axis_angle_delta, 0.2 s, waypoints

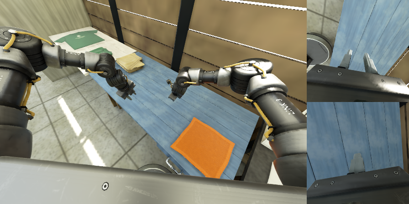R 652 -105 927, 48 -1 -88, 72 -56 41, 0. L 570 189 990, 29 -18 -94, 81 -48 34, 36. Base. Head 5 52. Camera 126 7 1511, 61 5 -79, 9 -100 0

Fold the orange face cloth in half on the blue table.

right position: -0.1 0.0 0.0; rotation: 0.17 0.80 0.57 0.2; gripper: 0.0
left position: -0.1 0.0 0.1; rotation: 0.16 -0.98 0.09 0.2
base: 0.0 0.0 -20.6
